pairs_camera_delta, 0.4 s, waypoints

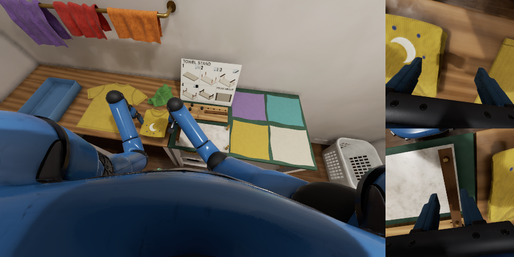R -81 -8 789, 0 44 90, -99 -12 5, 38. L -374 -49 822, 0 44 90, -99 -12 6, 94. Base. Head 8 64. Camera 824, 0 -44 -90

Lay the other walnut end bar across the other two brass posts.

R: position x=+76 y=-46 z=+22 rotation rx=+1.5 ry=-11.7 rz=-22.9 | L: position x=+0 y=+0 z=+0 | base forward=+0 left=+0 turn_left=+0.0
